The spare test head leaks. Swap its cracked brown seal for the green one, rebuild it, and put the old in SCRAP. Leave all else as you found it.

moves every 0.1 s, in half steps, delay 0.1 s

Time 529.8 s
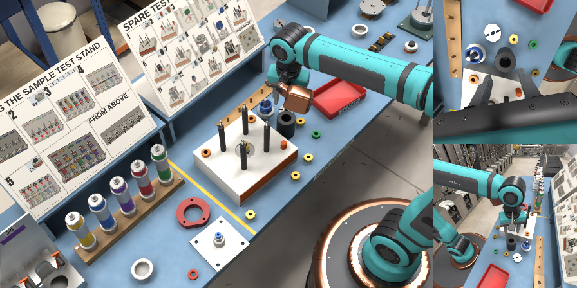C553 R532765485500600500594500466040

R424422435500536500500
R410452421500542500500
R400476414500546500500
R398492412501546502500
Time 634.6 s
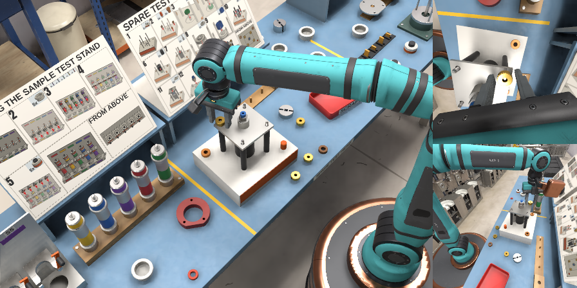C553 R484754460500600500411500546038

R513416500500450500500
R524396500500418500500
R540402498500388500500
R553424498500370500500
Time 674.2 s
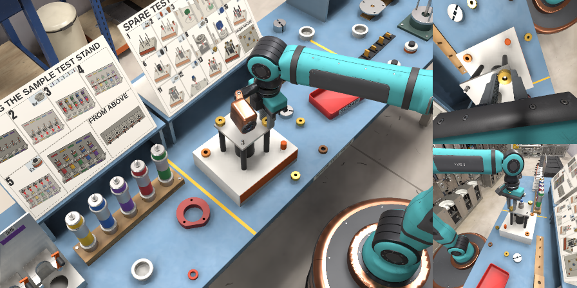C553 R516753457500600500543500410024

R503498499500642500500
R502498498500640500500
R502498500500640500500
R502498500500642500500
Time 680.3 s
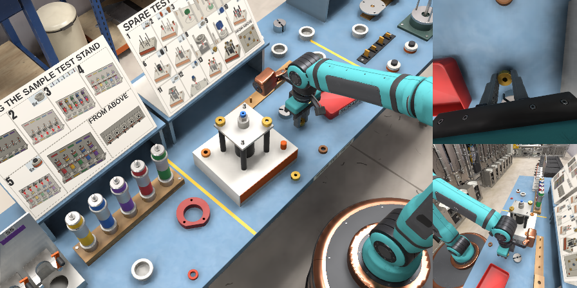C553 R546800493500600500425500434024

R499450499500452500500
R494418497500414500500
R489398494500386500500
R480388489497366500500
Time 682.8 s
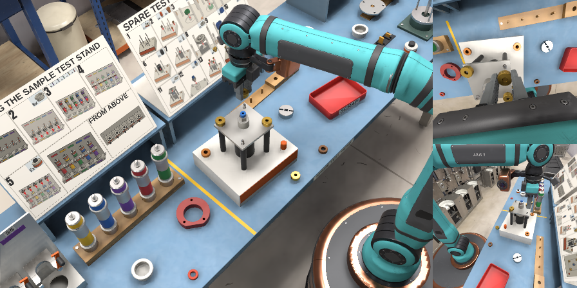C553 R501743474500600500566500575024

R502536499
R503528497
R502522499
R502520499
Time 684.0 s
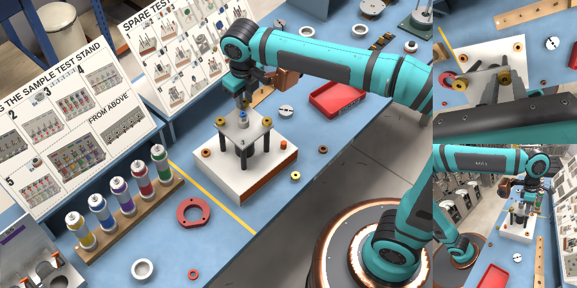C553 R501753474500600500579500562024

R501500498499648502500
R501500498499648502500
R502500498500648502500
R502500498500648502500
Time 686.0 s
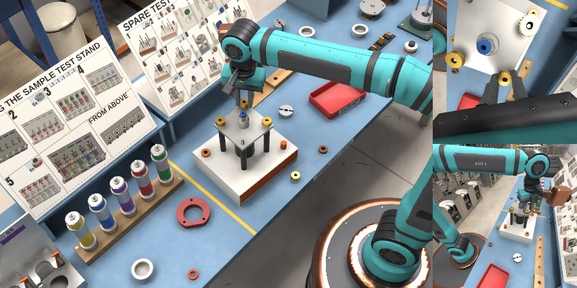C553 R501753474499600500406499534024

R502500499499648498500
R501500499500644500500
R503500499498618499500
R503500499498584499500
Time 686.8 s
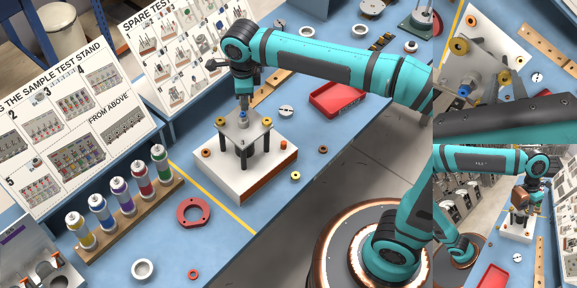C553 R501753474500600500497500600024

hold
R502500498500500500514
R502500498500500500509
hold
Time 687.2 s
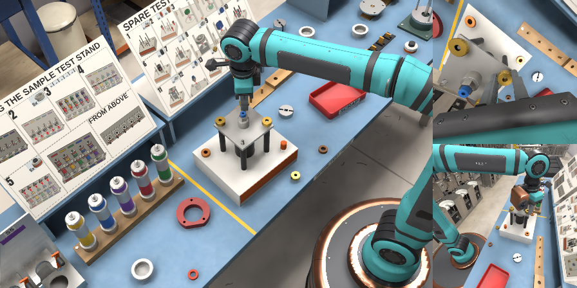C553 R501753474500600500498500600035

hold
R502496500498492500500
R502498500500454500500
R502498500500408500500
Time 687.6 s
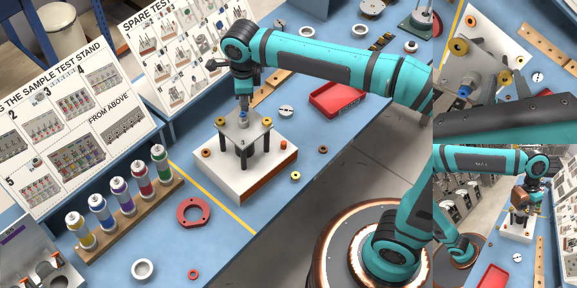C553 R501753474500600500496500600033

R502498498500372500500
R502498498500356500500
R501498498500352500500
R501498498500352503500
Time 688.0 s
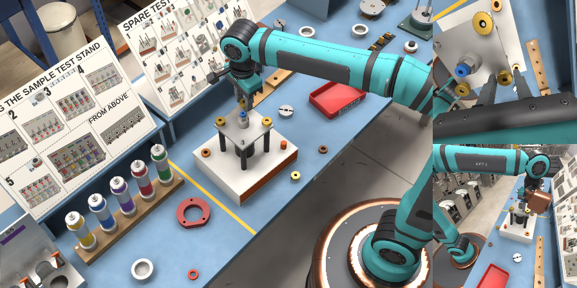C553 R501753474500600500434501575033

R501496499500352503500
R502496499501352502500
R502498499501352502500
R502498500500352502500
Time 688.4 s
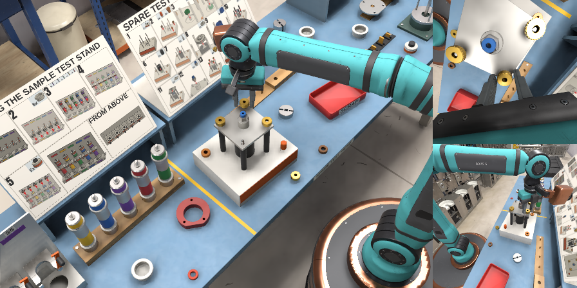C553 R501753474500600500400500502033

R502498500500352502500
R502498501499352502500
R503498499500352500500
R501498498500350500500
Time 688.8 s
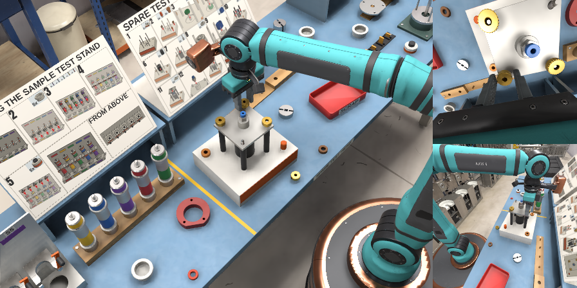C553 R501753474500600500431500428033

R502498499500350500500
R502498499498352501500
R502498500498352500500
R502498500498352500500
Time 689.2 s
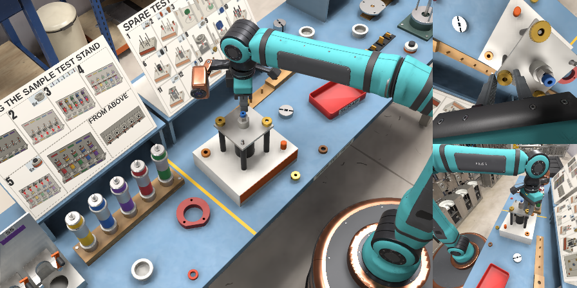C553 R501753474500600500508500400033

R502498498500352500500
R503498499500352500500
R501498498500352500500
R501498499499352499500
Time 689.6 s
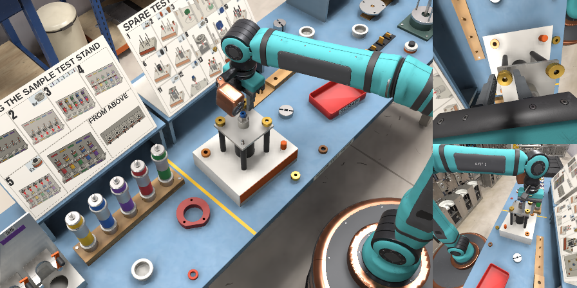C553 R501753474499600500579501438033

R502498499499350498500
R502498499501350497500
R502498500502352500500
R502498500502358500500
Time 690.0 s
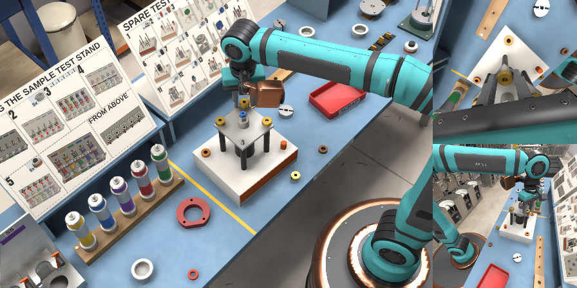C553 R501753474500600500598500517033

R502498499500390500500
R503498499501428498500
R501498498501464498500
hold
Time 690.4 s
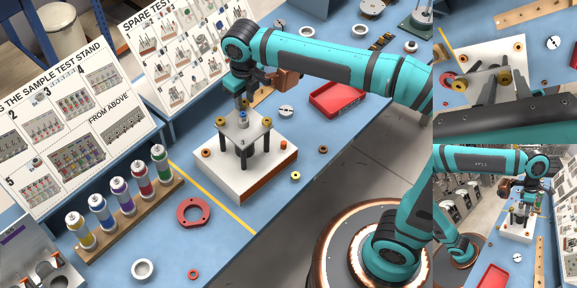C553 R501753474500600500572500569033

hold
R501498499500500500467
hold
hold
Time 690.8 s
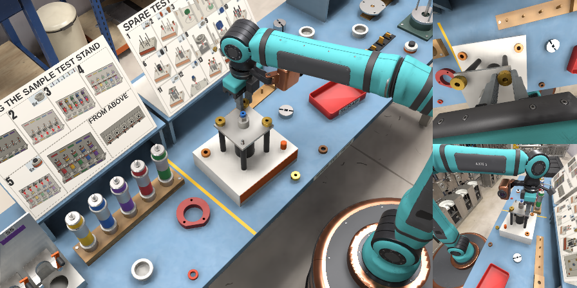C553 R501753474500600500569500572024

hold
R501498499500508500500
R501498499500546500500
R501498499500590500500
R501498499500626500500
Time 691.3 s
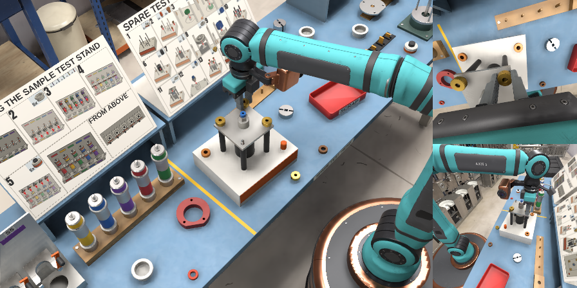C553 R501753474500600500574500568024

R501498498500642500500
R501498498500648500500
R500498498500648500500
R502498498500648500500
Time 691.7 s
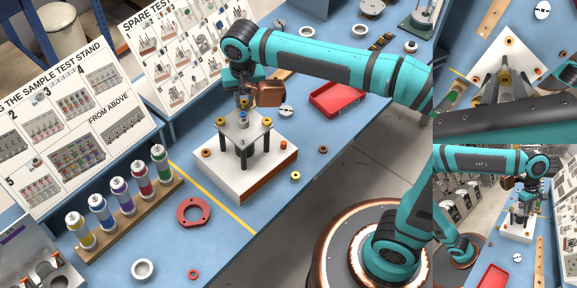C553 R501753474500600500600500501024

R502498500500648500500
R502498499500648500500
R502498499500648500500
R501498499500648500500
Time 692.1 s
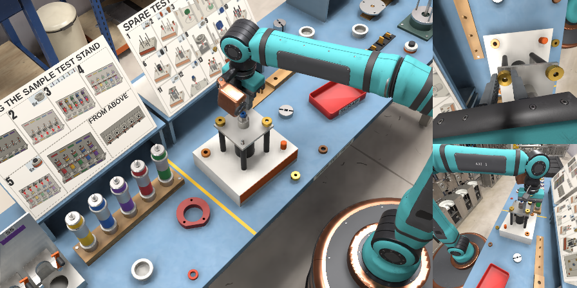C553 R501753474500600500568500427024

R501498498500650500500
R501498498500650500500
R500498498500650500500
R500498500500648500500
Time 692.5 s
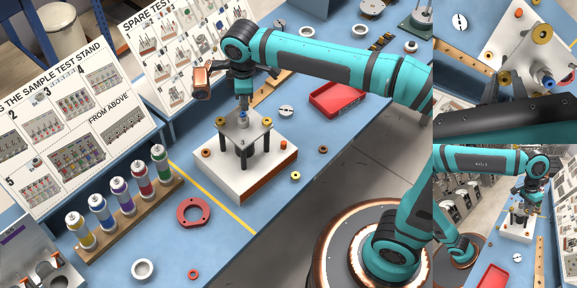C553 R501754474500600500491500400024

R502498499500648500500
R502498499500648500500
R501498499500648500500
R501498498500648500500
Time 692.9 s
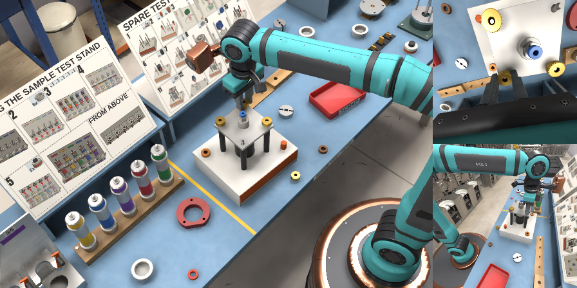C553 R501754474500600500420500440024

R501498498500648500500
R500498500500650500500
R502498500500650500500
R502498500500650500500
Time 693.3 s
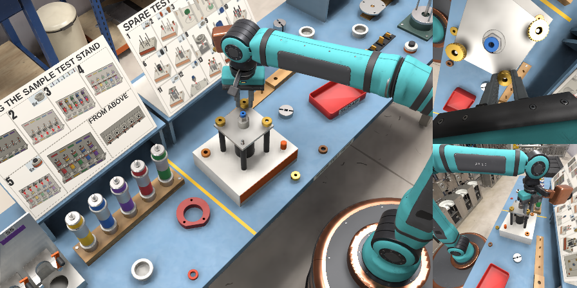C553 R501754474500600500402500518024

R502498499500648500500
R502498499500648500500
R501498499499642499500
R501498498498616499500
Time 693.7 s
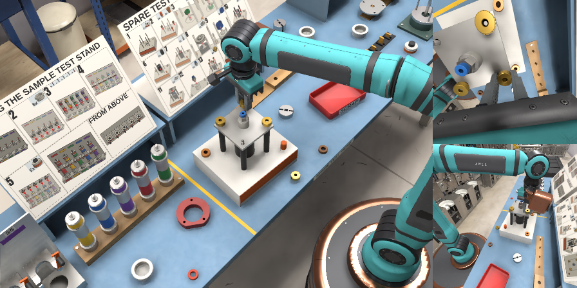C553 R501754474500600500448500585024

R503498499500584500500
R502498500500548500500
hold
hold
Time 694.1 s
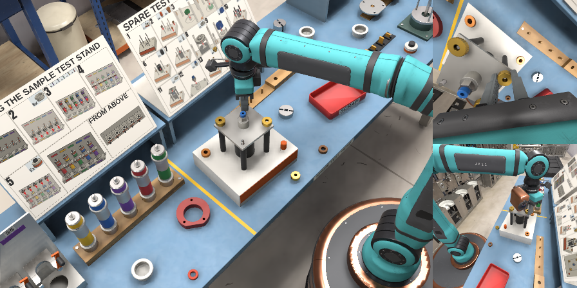C553 R501754474500600500500500600024

hold
hold
R502498500500500500515
R502498500500500500509
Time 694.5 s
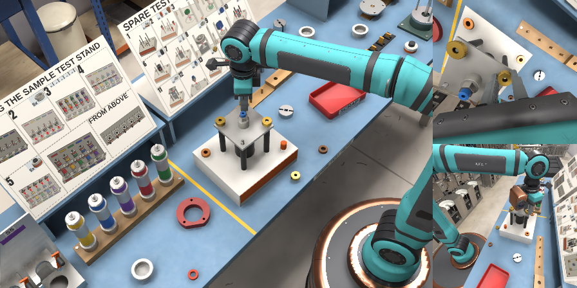C553 R501754474500600500503500600024

hold
hold
R502496498500492500500
R502496498500454500500
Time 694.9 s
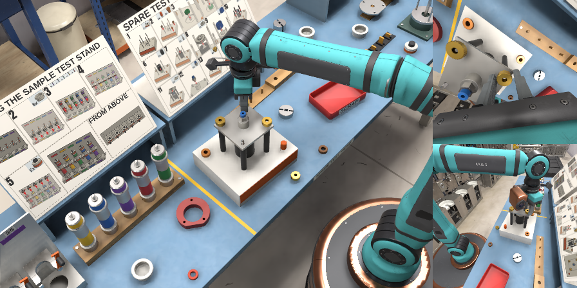C553 R501754475500600500503500600033

R502498498500408500500
R500498498500372500500
R500498498500358500500
R501498498500352500500
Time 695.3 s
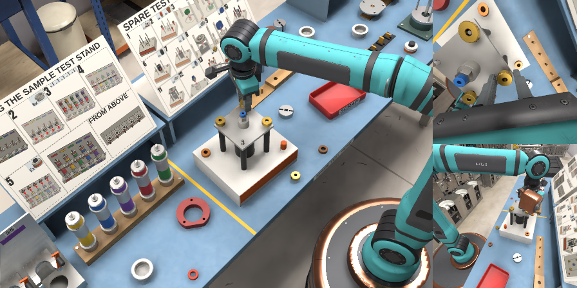C553 R501754474500600500456500590033

R503498499502352501500
R503498500500352503500
R503498501499352503500
R502498499501352502500
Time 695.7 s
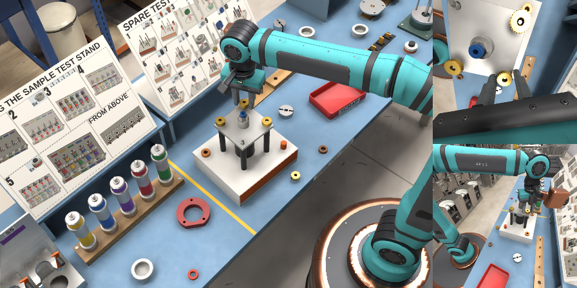C553 R501754474500600500404500528033

R502498500500350502500
R502498498500350502500
R502496499500352500500
R501498498500352500500
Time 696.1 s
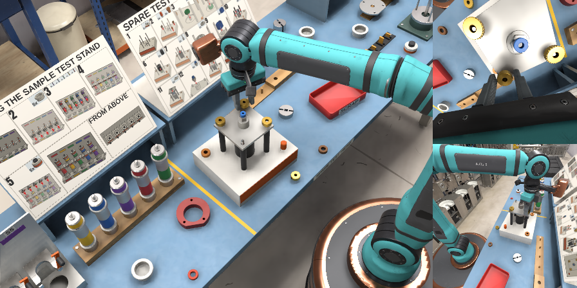C553 R501754474500600500415500447033

R501498498500352500500
R502498499498352501500
R502498499498352501500
R502498499498352501500
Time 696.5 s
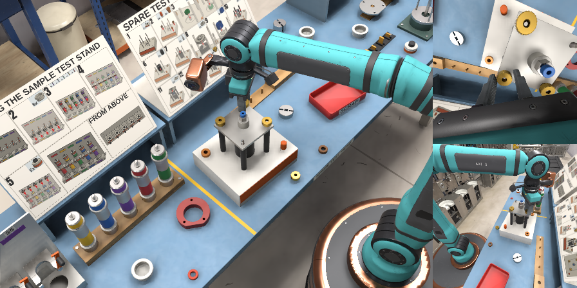C553 R501754474500600500481500402033

R502498500500352500500
R502498500500352500500
R502498501500350500500
R503498499498350499500
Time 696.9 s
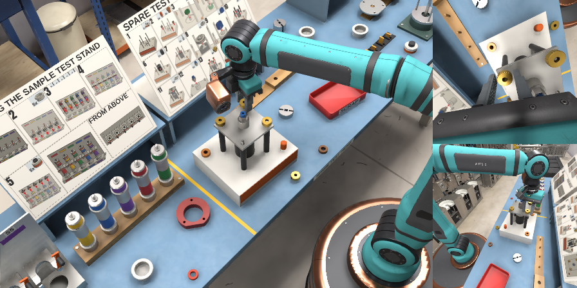C553 R501754474499600501560501420033

R501498499499352499500
R502498499499352498500
R502498499500352500500
R502498500502352500500
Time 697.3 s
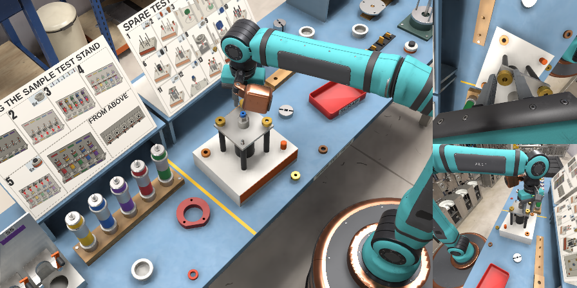C553 R501754474499600500600500491033

R502498500502358500500
R502498499502390499500
R501498498501428498500
R501498498501464498500
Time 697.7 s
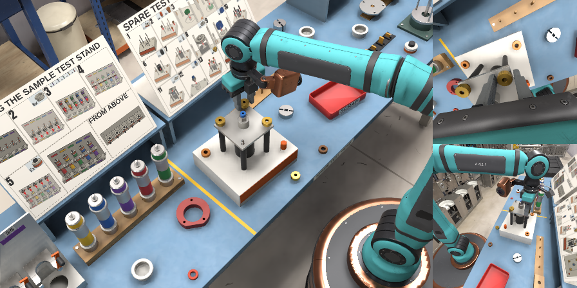C553 R501754474499600500580501560033

R501498498500484500500
hold
R503496500500500500467
hold
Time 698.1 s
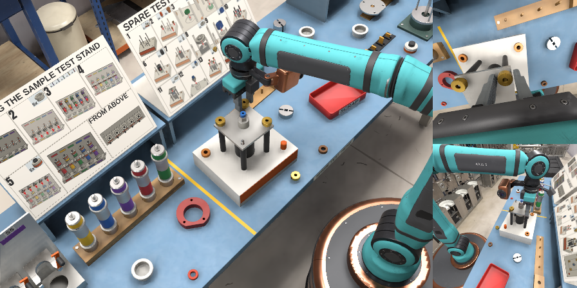C553 R501754474500600500573500569033

hold
R501498499500500500500
R501498499500508500500
R501498499500546500500
R501498499500590500500
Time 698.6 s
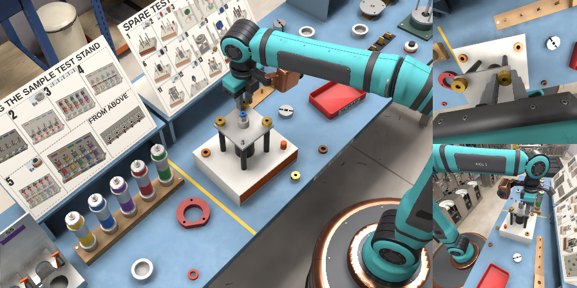C553 R501754474500600500574500568024

R501498498500626500500
R501498498500642500500
R501498498500648500500
R502498500500648500500
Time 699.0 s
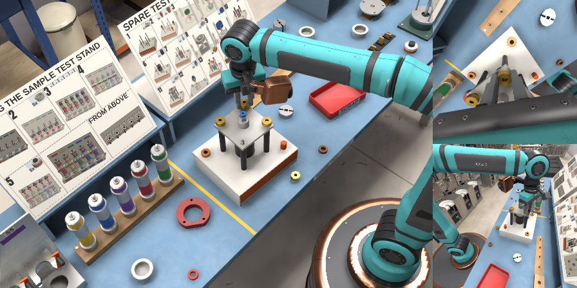C553 R501754474500600500599500516024

R502498500500648500500
R502498499500648500500
R502498499500648500500
R502498499500648500500
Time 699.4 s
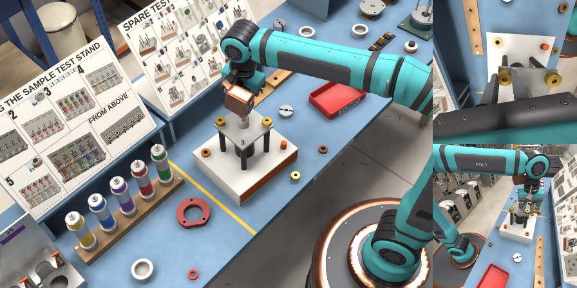C553 R501754474500600500578500438024

R501498498500648500500
R501498498500650500500
R501498498500650500500
R502498500500650500500
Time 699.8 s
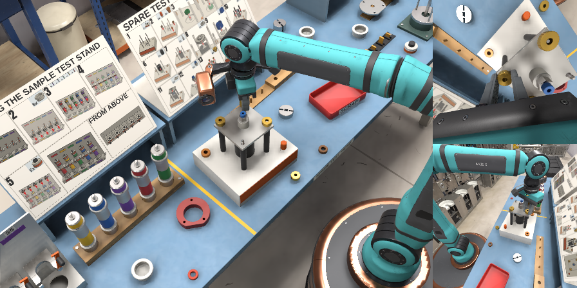C553 R501754474500600500507500400024

R502498500500648500500
R502498499500648500500
R502498499500648500500
R501498499500648500500
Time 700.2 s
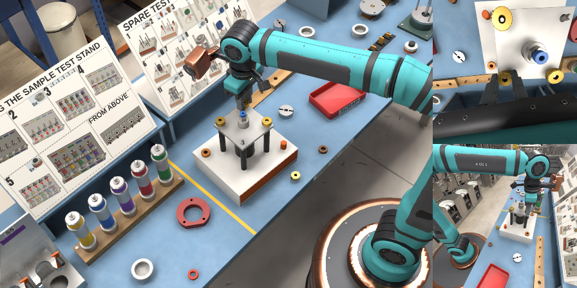C553 R501754474500600500431500428024

R501498498500648500500
R501498498500648500500
R500498500500650500500
R502498500500650500500
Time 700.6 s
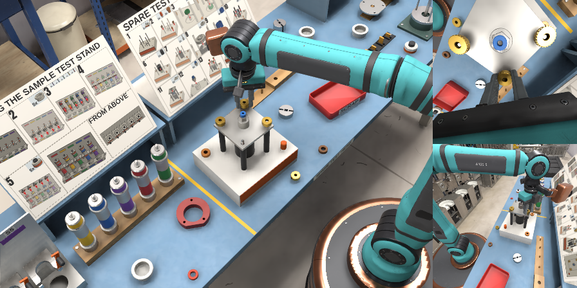C553 R501754474500600500400500503024

R502498499500650500500
R502498499500648500500
R502498499500648500500
R501498498500642500500
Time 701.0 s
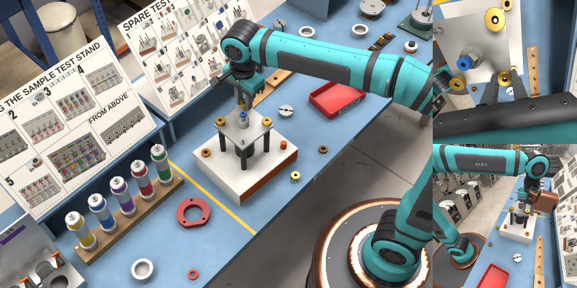C553 R501754474500600500435500576024

R501498498500616500500
R501498498500584500500
R502498500500546500500
R502498500500522500500
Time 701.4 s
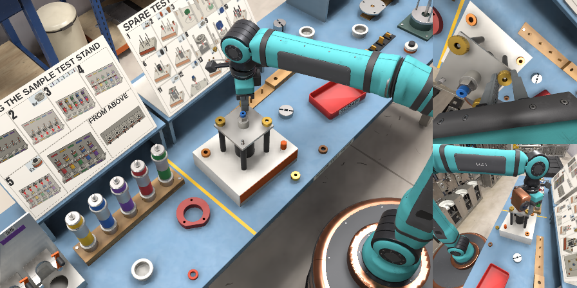C553 R501754474500600500499500600024

hold
hold
hold
hold
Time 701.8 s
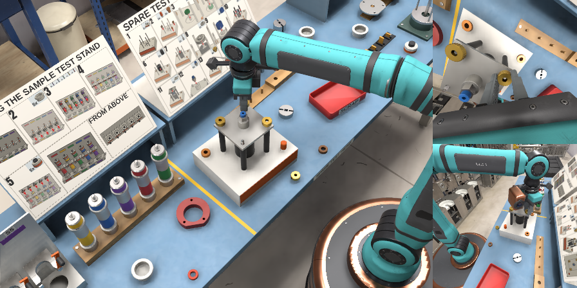C553 R501754474500600500508500600024

R502498500500500500514
R502498500500500500509
hold
hold
R502498498500476500500
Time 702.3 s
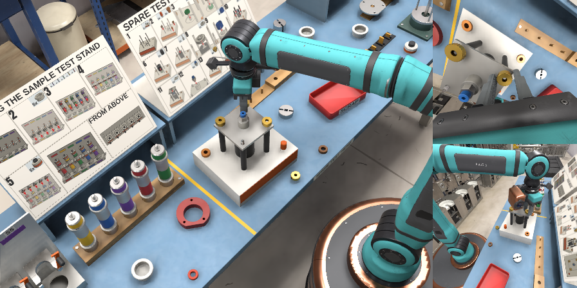C553 R501754474500600500508500600033

R502498498500430500500
R502498498500388500500
R500498498500364500500
R500496500500354500500
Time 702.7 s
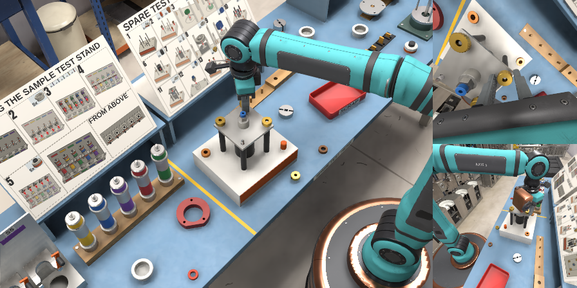C553 R501754474500600500480500598033

R501496498502352501500
R503498499502352501500
R503498500500352503500
R502498499499352503500
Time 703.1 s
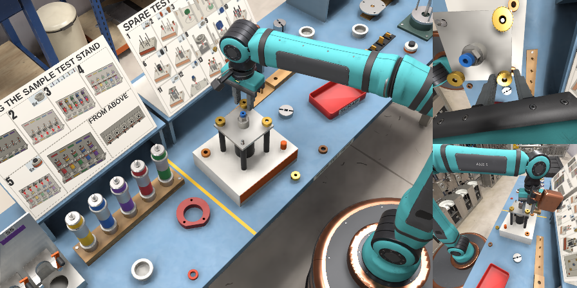C553 R501754474501600500415501552033

R502498499501350502500
R502498498500350502500
R502498498500352502500
R502498499500352500500
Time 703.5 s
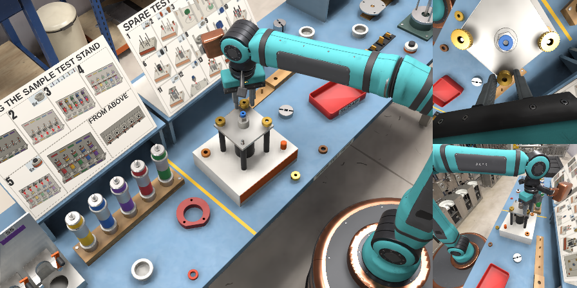C553 R501754474500600500404500471033

R502498501500352500500
R503498500500352500500
R502498499498352501500
R502498499498352501500
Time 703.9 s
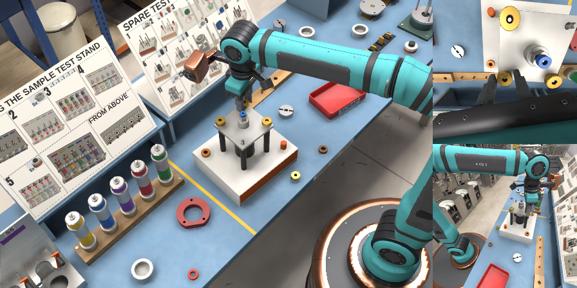C553 R501754474500600501457501410033

R502498500498352500500
R502498500500350500500
R502498498500350500500
R501496498500352500500
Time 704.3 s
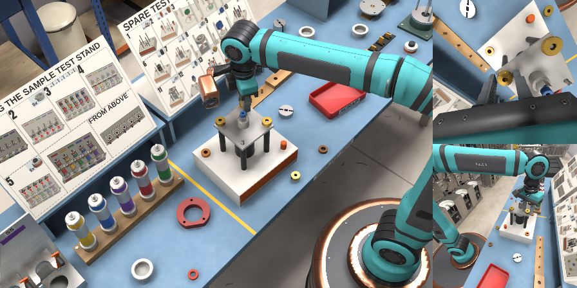C553 R501754474500600500538500407033

R501498498498352499500
R500498500499352499500
R502498499499352498500
R502498499500352500500
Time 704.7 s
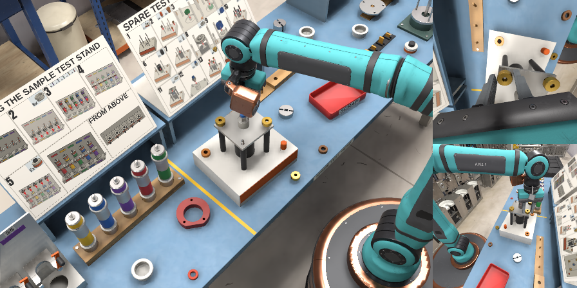C553 R501754474499600500594501466033

R502498500502352500500
R502498500502372500500
R502498499502408499500
R503498499501446498500
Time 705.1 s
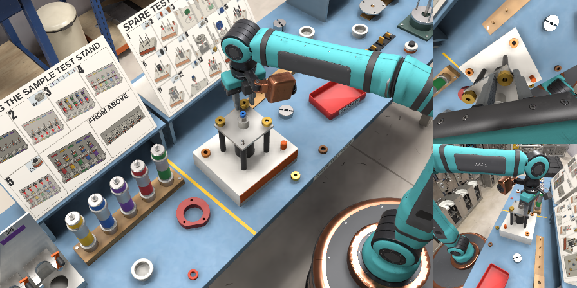C553 R501754474499600500589501545033

hold
hold
hold
R501498498500500500467
